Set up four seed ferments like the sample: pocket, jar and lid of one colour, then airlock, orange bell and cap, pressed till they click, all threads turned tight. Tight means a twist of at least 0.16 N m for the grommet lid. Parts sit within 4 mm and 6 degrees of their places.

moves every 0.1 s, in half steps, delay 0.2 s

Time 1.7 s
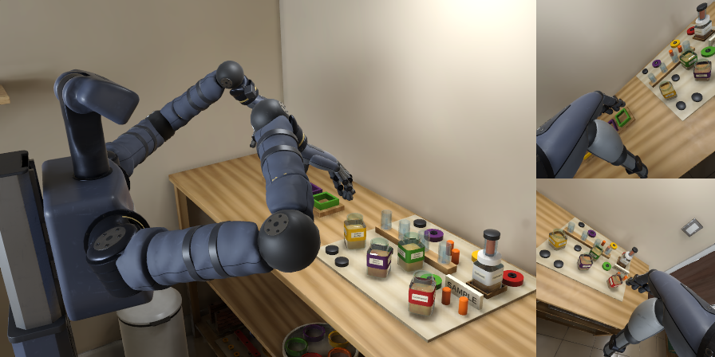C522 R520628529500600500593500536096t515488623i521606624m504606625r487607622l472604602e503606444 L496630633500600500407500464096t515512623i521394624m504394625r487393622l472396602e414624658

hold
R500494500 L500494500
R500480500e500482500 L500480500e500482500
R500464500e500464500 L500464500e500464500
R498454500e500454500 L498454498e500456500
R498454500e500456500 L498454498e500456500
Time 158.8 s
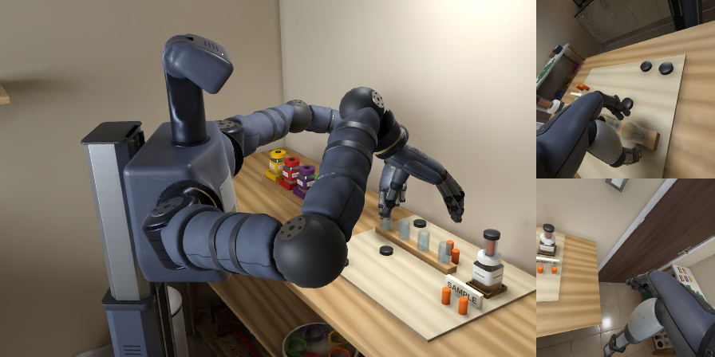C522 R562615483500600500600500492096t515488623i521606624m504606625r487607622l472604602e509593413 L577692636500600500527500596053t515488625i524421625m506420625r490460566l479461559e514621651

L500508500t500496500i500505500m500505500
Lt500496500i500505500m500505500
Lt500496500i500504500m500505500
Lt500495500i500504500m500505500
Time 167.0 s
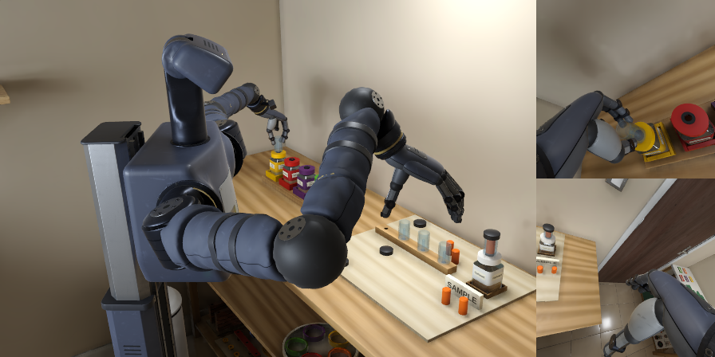C522 R562615482500600500600500492096t515488623i521606624m504606625r487607622l472604602e509593413 L499672752500600500422500437023t514474624i523436625m507435625r490457556l478458551e451621665

Lt500502500i499497500m500497500
L500504502t500503500i499496500m500497500
L500494500500498500500t500505500i500494500m500494500r500501501l500501501
L498472498t501509500i500490501m500490500r500500503
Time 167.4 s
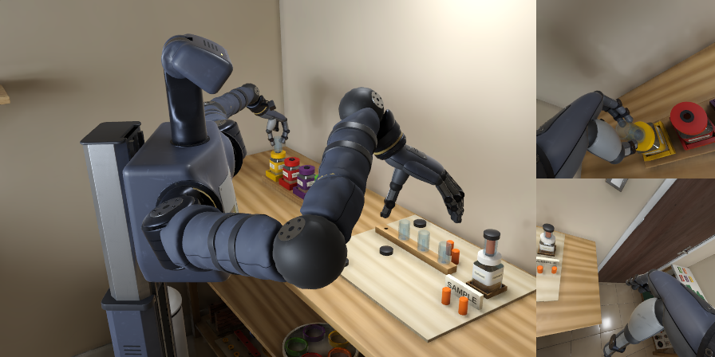C522 R562615482500600500600500492096t515488623i521606624m504606625r487607622l472604602e509593413 L499673752500600500422500438027t514476624i524434625m507434625r490457556l478458551e451621665

L501450494t501506500m500492500r500501504l501502505
L514432477i500496500r500501503l501501503
L530428457t500499500r500503504l501501506
L547450430r500502504
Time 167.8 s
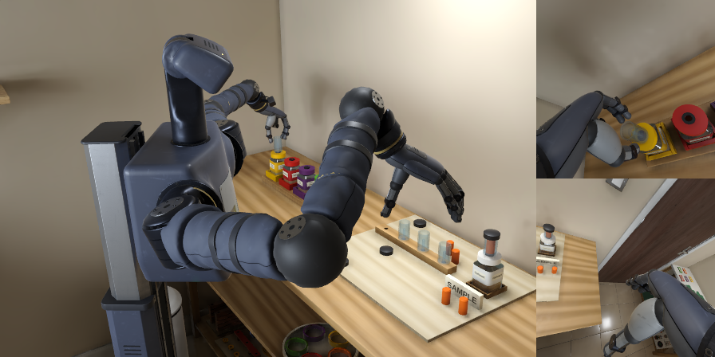C522 R562615483500600500600500492096t515488623i521606624m504606625r487607622l472604602e509593413 L500666751500600500422500437046t515484624i523424626m507424625r490458560l478460554e448618665

L561478409r500502503l500501504
L568498400498502500500r500500502l500500502
L570506396i500499500r500500502
L570510396
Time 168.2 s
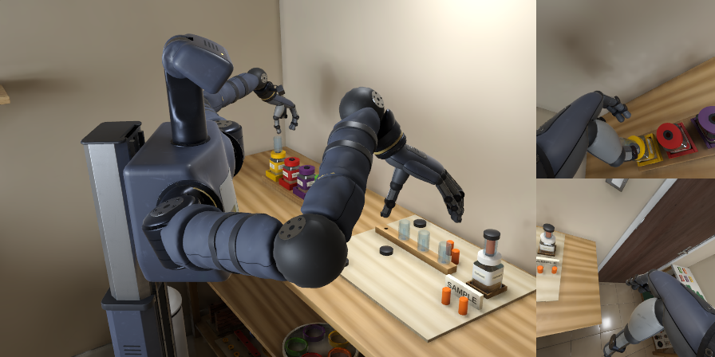C522 R562615483500600500600500492096t515488623i521606624m504606625r487607622l472604602e509593413 L510657735500600501422500437045t515483624i523424625m507423625r490461564l479461559e437614662

L570510398
L568508398e502492500
L568508398498502500500e514496505
L568510398e519500508
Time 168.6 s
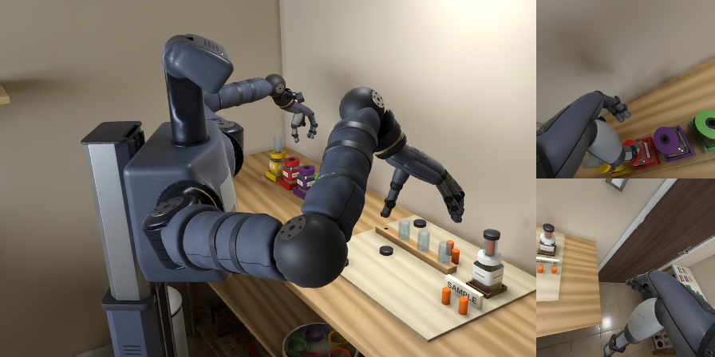C522 R562615483500600500600500492096t515488623i521606624m504606625r487607622l472604602e509593413 L525658713500600500422500438045t515483624i523423625m507423625r490460566l479461560e435611661

L570510398
L570510398500502500500
L570508398
L568508398
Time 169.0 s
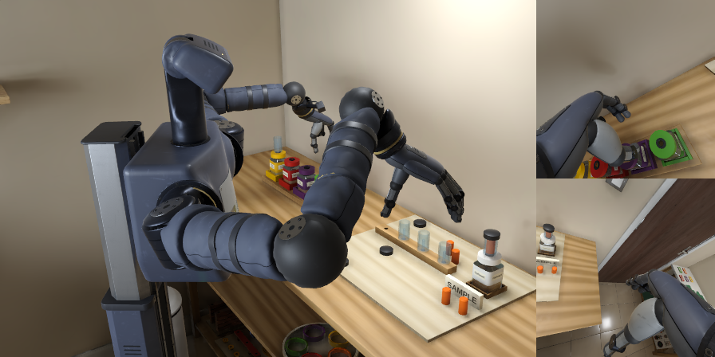C522 R562615483500600500600500492096t515488623i521606624m504606625r487607622l472604602e509593413 L540661690499600500421500439045t515483624i523423625m507423625r490460566l479461560e442610663

L568508400
L568510400
L568508398
L568508398498502500500
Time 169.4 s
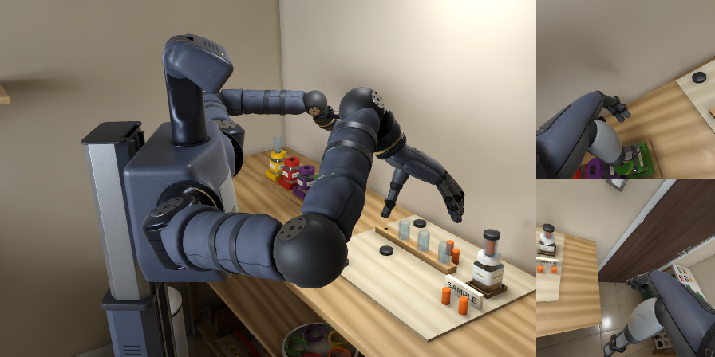C522 R562615483500600500600500492096t515488623i521606624m504606625r487607622l472604602e509593413 L554662668499600500421500439045t515483624i523423625m507423625r490460566l479461560e457611666

L568510398
L568510398
L568512400
L567522402500502500500e609516476
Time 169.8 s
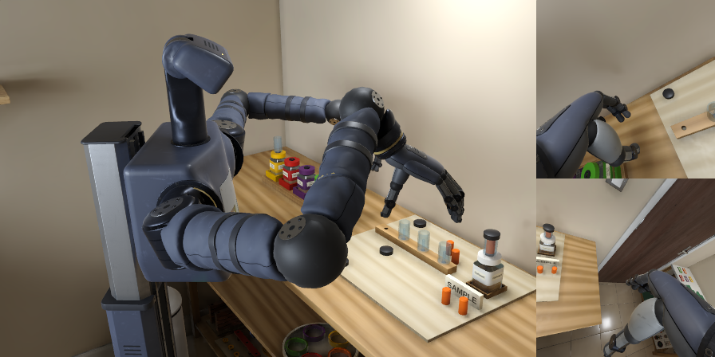C522 R562615483500600500600500492096t515488623i521606624m504606625r487607622l472604602e509593413 L569664646500600500420500440045t515483624i523423625m507423625r490460566l479461560e479615666

L563536405
L551556422
L538576441
L521572468
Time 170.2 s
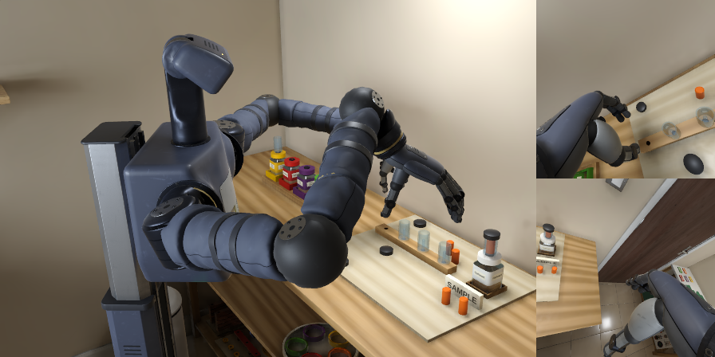C522 R562615483500600500600500492096t515488623i521606624m504606625r487607622l472604602e509593413 L583670625499600500420499441045t515483624i523423625m507423625r490460566l479461560e500619659

L507558489
L500530500
L498510500
hold
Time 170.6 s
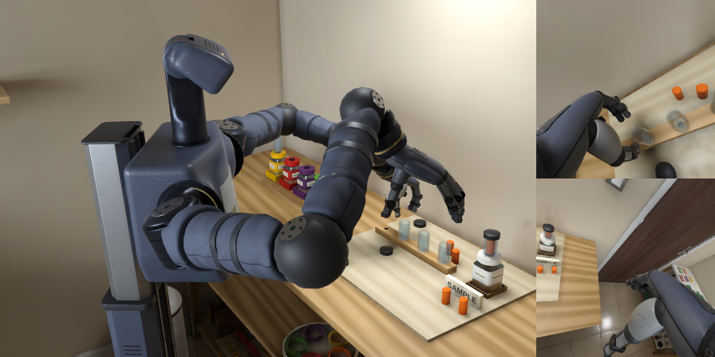C522 R562615483500600500600500492096t515488623i521606624m504606625r487607622l472604602e509593413 L587685619499600500420499440045t515483624i523423625m507423625r490460566l479461560e505624656

hold
L500514500t500496500i500503500m499504500
L500530500t500495500i500504500
L500538500i500504500m500505500
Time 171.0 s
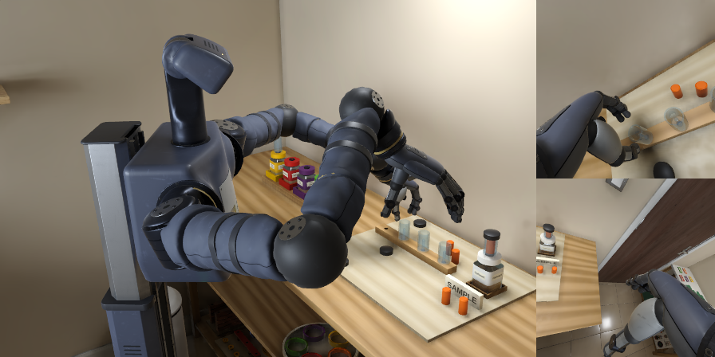C522 R562615483500600500600500492096t515488623i521606624m504606625r487607622l472604602e509593413 L587685619500600500420500441045t515483624i523423625m507423625r490460566l479461560e505624656

L500536500t500496500i500504500m500504500
L500528500i500504500m500504500
L500516500t500497500i500504500m500504500
L500508500t500497500i500504500m500504500
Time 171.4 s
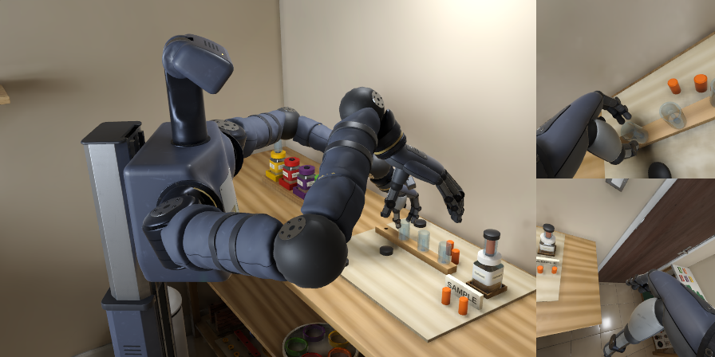C522 R562615483500600500600500492096t515488623i521606624m504606625r487607622l472604602e509593413 L587693619499600500420499441034t515478624i523428625m506429625r490460566l479461560e506627655

Lt500497500i500504500m500504500
Lt500499500i500504500m500505500
Lt500501500i500504500m500499500
Lt500493499i500502500m500502499r500499500l500500499
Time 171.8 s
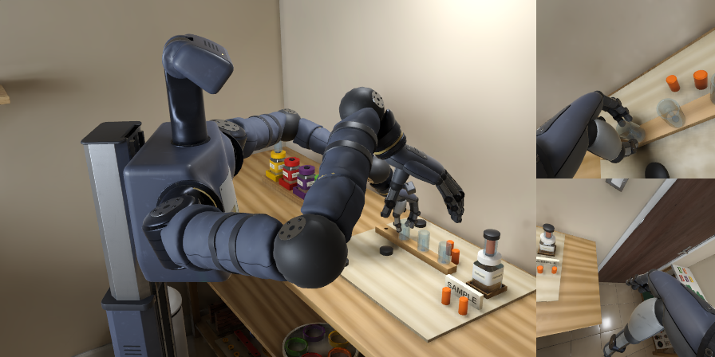C522 R562615483500600500600500492096t515488623i521606624m504606625r487607622l472604602e509593413 L587695619500600500420499440027t515476624i523433625m506433625r490460566l479461560e506627655

Lt501483496i500504498m500506497r500499498l500500497
L498496500r500500497l501500497
L498476500t501486497i499506499m500507498r500500497
L498452504500502498500t501486497i499508499m500508498r500500497l501499498e491480507
